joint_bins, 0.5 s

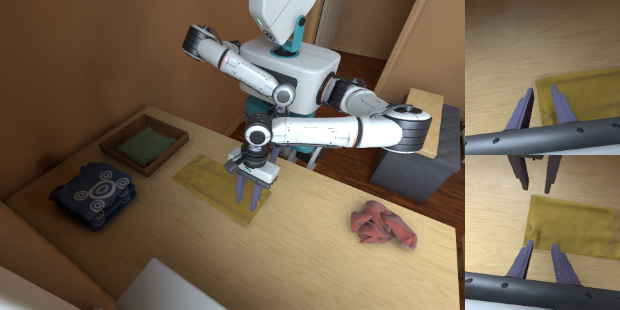R joints 120 -11 -100 101 -85 75 -73, 353 129 85, 37 3 -93, 8 -100 0, 39. L joints 114 38 -108 101 -78 81 -116, 487 173 92, 12 1 -99, 8 -100 0, 38. Torso joints 207. Base. Camera 817 398 690, -54 -46 -71, -65 76 0

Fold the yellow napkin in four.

114 114 118 108 124 122 122 78 110 118 125 110 126 121 120 75 128 128 128 128
